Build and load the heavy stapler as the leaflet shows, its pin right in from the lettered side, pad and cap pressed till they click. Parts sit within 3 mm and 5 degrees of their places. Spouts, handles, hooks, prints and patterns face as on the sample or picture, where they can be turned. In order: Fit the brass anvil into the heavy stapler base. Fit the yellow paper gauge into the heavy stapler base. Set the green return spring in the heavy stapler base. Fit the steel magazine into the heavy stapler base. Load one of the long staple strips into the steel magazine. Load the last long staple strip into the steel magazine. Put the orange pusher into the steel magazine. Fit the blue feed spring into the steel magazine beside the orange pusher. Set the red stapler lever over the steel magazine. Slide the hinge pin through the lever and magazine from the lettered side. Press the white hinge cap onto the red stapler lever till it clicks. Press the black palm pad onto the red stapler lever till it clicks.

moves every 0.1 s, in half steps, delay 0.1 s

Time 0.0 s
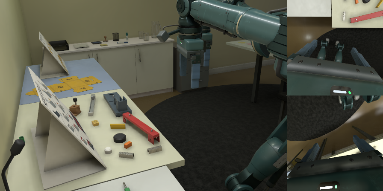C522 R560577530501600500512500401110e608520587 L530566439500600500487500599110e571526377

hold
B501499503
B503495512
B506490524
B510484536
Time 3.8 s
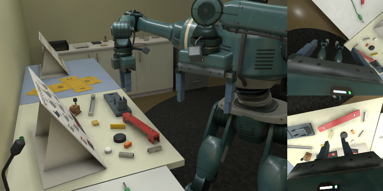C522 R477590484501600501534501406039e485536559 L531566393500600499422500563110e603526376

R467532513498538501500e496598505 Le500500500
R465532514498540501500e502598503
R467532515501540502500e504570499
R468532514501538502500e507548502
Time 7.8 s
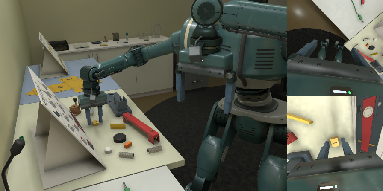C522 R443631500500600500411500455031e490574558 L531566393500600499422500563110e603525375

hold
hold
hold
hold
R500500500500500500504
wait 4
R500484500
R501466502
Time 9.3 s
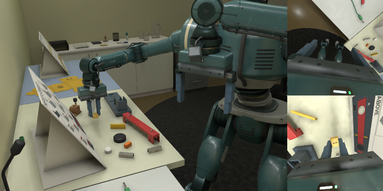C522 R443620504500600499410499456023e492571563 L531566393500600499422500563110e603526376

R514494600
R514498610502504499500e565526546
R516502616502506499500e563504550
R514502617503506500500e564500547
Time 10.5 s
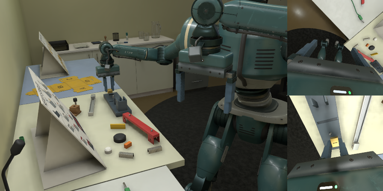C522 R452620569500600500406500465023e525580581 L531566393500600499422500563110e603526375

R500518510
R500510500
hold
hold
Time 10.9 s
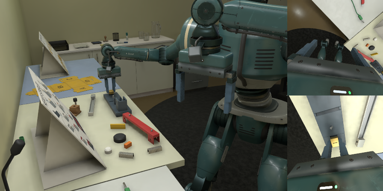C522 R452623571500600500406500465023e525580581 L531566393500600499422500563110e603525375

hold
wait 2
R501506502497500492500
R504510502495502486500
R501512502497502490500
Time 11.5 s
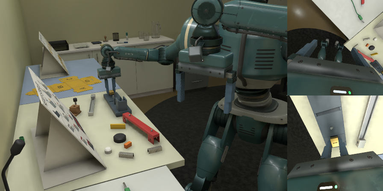C522 R453624571505600498406504466023e524579581 L531566393500600499422500563110e603525375

R500508500
R497504502
R495502504
hold
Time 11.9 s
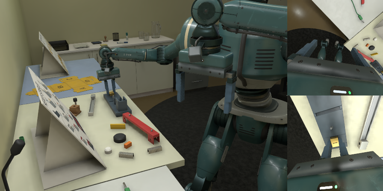C522 R452625571507600498406505466023e523579581 L531566393500600499422500563110e603525375

R497502502501500502500
R497504502504500505500
R498506501503500508500
R498508501504500509500
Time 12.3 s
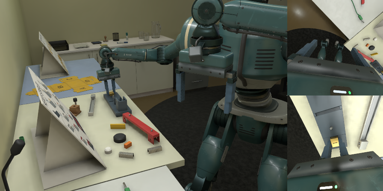C522 R452626571504600499406504466023e524580581 L531566393500600499422500563110e603525375

R500506500504500509500
R500504500503500508500
hold
hold
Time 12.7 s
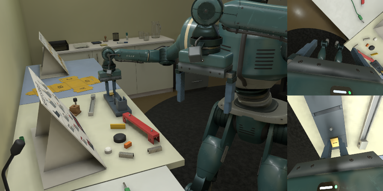C522 R452627571500600501406500466023e526581581 L531566393500600499422500563110e603525375

R500500500500500500510
R500500500500500500509
hold
hold
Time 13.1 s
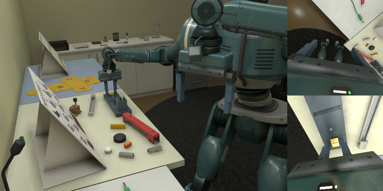C522 R452627571500600501406500466033e526581581 L531566393500600499422500563110e603525375

R500498500
R500486500
R500468497500502500487
R503448488500508500500
R505438476500518503500
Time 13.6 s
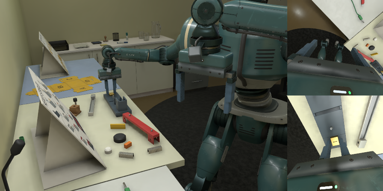C522 R452622571500600501406500467020e526579582 L531566393500600499422500563110e603525375

R506442462500528503500e491506494
R508454451498536504500
R509462446499538506500
R512468446499538506500e493498498
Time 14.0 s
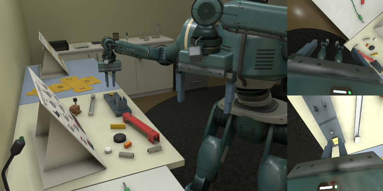C522 R454611562497600501401497488020e524581580 L531566393500600499422500563110e603526376

R512474446498538504500e492488503
R510480444496538505500e493494500
R510488444496538505500e490498497
R512492443496538505500e490490500
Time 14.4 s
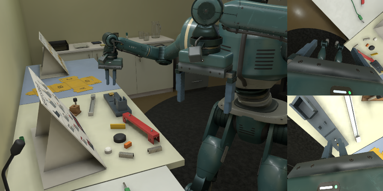C522 R456606551493600501401493515020e522580580 L531566393500600499422500563110e603526376

R512496443496538505500e491490502
R509498443495538504500
R509500443494538505500
R510500444494538505500
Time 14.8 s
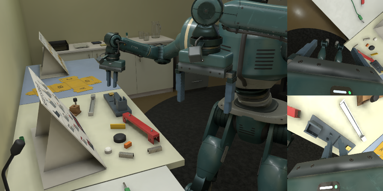C522 R458605539490599502409490541020e519579579 L531566393500600499422500563110e603526376

R512500443495538506500e481492495
R510500444496538505500e476478498
R512500443495538504500e474480495
R511500442494538505500e472490489
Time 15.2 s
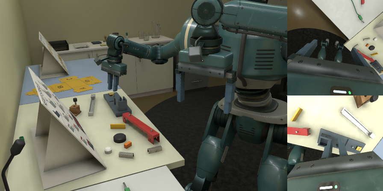C522 R460605527486599502424488564020e514576578 L531566393500600499422500563110e603525375

R509500443492538506500e470494487
R510500444492538506500
R510502444491538504500
R510506444491538504500
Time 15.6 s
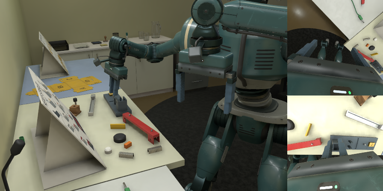C522 R463605515482598502445489583020e508574575 L531566393500600499422500563110e603526376

R509514446494538505500
R510520447494538505500
R510528447491536504500
R510536447489536506500
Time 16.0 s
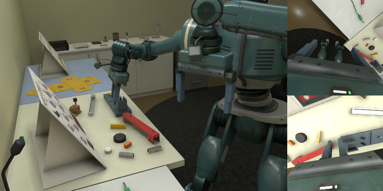C522 R465609504479598503470491595020e500570571 L531566393500600499422500563110e603526376

R508542448489536506500
R508546451491536504500
R508544458491532504500
R506536465492526503500
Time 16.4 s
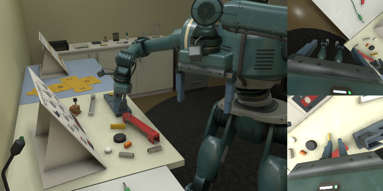C522 R466618493476597502496496600020e491560565 L531566393500600499422500563110e603526376

R506526475494518502500
R503516485497510502500
R502508493498506501500
hold
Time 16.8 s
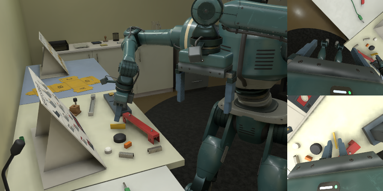C522 R467623489474596502507500600020e485548560 L531566393500600499422500563110e603526376

R500500500499500498500
hold
hold
hold
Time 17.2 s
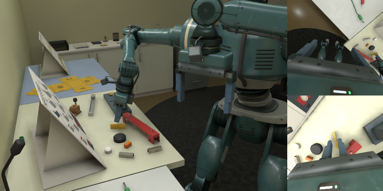C522 R467623489474597502508500600020e485550560 L531566393500600499422500563110e603526376

hold
R498510501
R500518503
R500524503
R500526500
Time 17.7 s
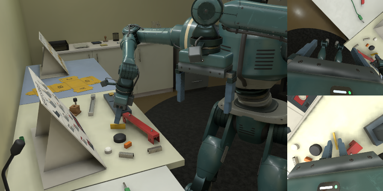C522 R467626489474597502508500600020e484547559 L531566393500600499422500563110e603526376

R500522500
R500516500
hold
hold
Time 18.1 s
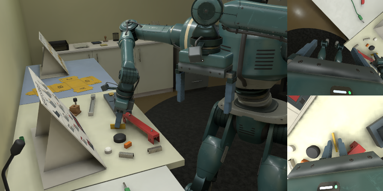C522 R467630489474597502508500600020e482543556 L531566393500600499422500563110e603526376

hold
R502500499500500500480
hold
R500500500
hold
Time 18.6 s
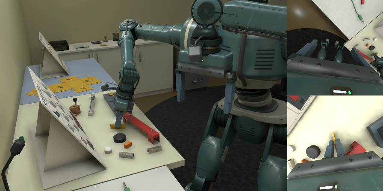C522 R467629489474597502508500600005e482543555 L531566393500600499422500563110e603526376

hold
hold
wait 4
R500486500
R500468500
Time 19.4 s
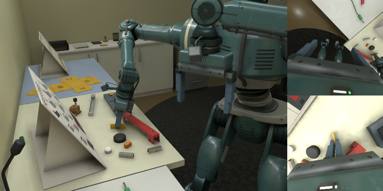C522 R467629489474597502508500600004e483544556 L531566393500600499422500563110e603526376

R499448508500498500500e538588549
R498434517500494500500e550606552
R497424535502492499500
R494414548503488500500e554572537
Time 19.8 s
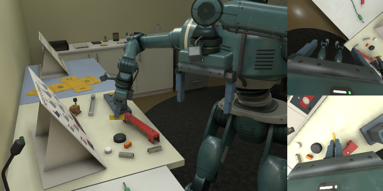C522 R467615492475597500504501600004e492563566 L531566393500600499422500563110e603526376

R491418567503482500500e561568534
R490430583502478499500e568556536
R487452595502476499500e575544539
R486470604503476500500e580536539
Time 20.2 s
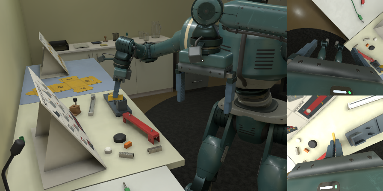C522 R465601508475597497489501599004e506575574 L531566393500600499422500563110e603526375

R487488608501476502500e585536533
R485502609501476502500
R484522605501478502500
R486538601503482500500
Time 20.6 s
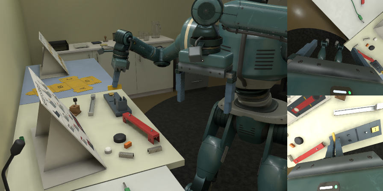C522 R462601530476597492472501596004e524583579 L531566393500600499422500563110e603526376

R488556593503486500500
R488568580501492502500e563526500
R492572562501496502500e551528494
R494566545
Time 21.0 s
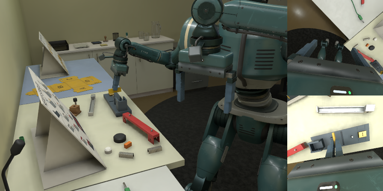C522 R460614547476597491466500594004e537588580 L531566393500600499422500563110e603526376

R496550528
R498534517
R499518508
hold
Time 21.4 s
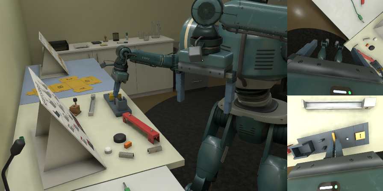C522 R460622551476597492466500594004e541590579 L531566393500600499422500563110e603526376

hold
hold
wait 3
R498502501492498496500
R497506502486498491500
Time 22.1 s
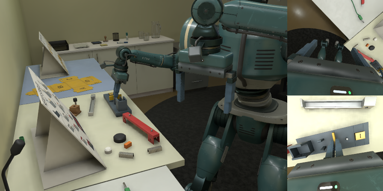C522 R459622552477597490465502594004e541590579 L531566393500600499422500563110e603526376

R498506501482500489500
R502506499482500489500
R502506499
R500506500
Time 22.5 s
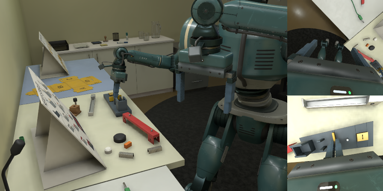C522 R459624552484596478466515593004e539591579 L531566393500600499422500563110e603526376

R497504502
R494504502
R494506502
R497504502504500502500
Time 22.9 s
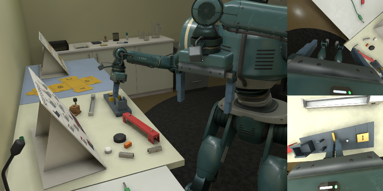C522 R459624552484596478466515593004e539590579 L531566393500600499422500563110e603526376

R498506501509500506500
R498506501514500509500
R500506500517498512500
R502506499517498512500
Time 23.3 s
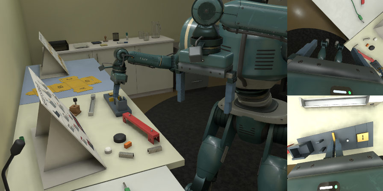C522 R459625551479597486465506594004e540590579 L531566393500600499422500563110e603526376

R500506500512500509500
R500504500
hold
hold
R500500500
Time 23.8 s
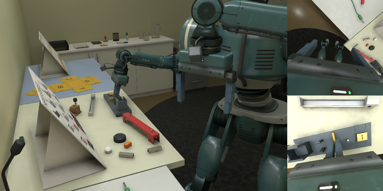C522 R459625551476597491465500594004e542590579 L531566393500600499422500563110e603526376

hold
hold
hold
R500500500500500500510
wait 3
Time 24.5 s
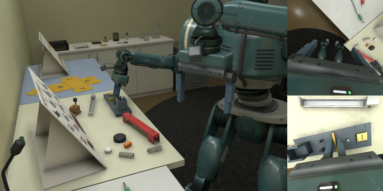C522 R459625551476597491465500594014e542590579 L531566393500600499422500563110e603526376

R500496500
R500484500
R500466500
R501442502
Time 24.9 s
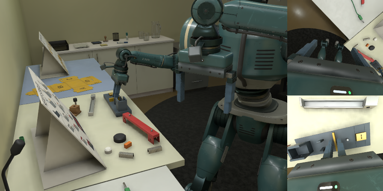C522 R459622551476597491465500594014e541589580 L531566393500600499422500563110e603526376

R500426500500500500514
R500426500
R500436500
R500454500
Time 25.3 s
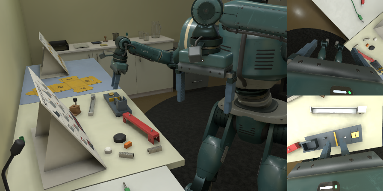C522 R459607551475597491465500594028e536585581 L531566393500600499422500563110e603526376

R500474500
R500490500
hold
R500500500
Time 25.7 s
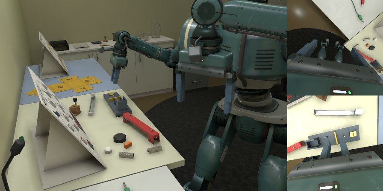C522 R459603551476597491465500594028e535584582 L531566393500600499422500563110e603526376

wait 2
B499497502
B497492506
B494487509
B492483512
B491479515
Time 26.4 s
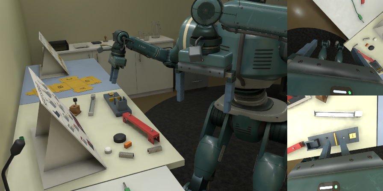C522 R456603552476597491463499593028e530584585 L531566395500600499421500562110e603526380

B490474518
B488471521
B486468523
B485466525
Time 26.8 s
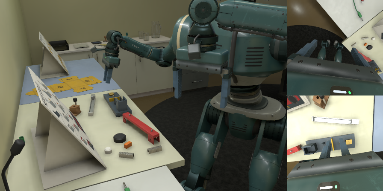C522 R447604555476597490458500591028e519584591 L531566402500600499418500557110e603526392

B485463526
B485462527
B484461528
B484461528
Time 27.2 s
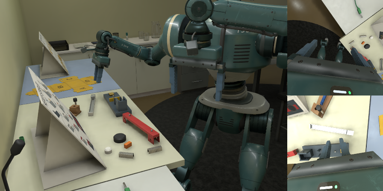C522 R434603558477597488451500587028e502584600 L529566411500600499414500551110e603526407

B484460528
B484461527
B484463527
B485465526
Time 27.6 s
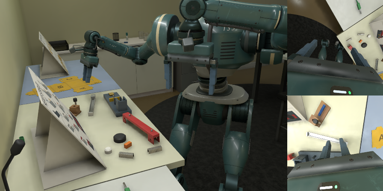C522 R421604559478597486444500583028e485584607 L527566421500600499410500544110e600526423

B486467524
B488470521
B489473519
B490477517
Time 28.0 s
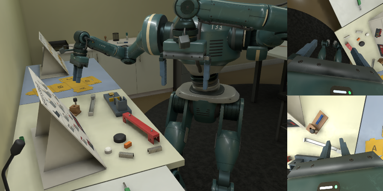C522 R409604560479597485439500579028e471584611 L525566430500600499407500537110e598526435

B492481514
B494485510
B496490507
B497495504
